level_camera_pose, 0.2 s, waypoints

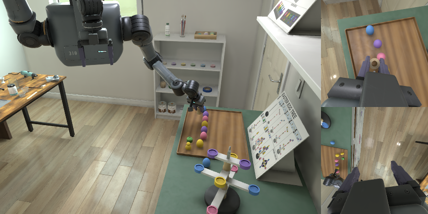R -248 294 908, 0 100 0, -99 0 -17, 94. L 225 711 1274, 31 85 43, 81 0 -59, 27. Base. Camera 816, -1 48 88, 100 1 0
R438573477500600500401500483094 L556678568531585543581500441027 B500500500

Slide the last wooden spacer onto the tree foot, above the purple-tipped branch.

L557673556537585538571500430013
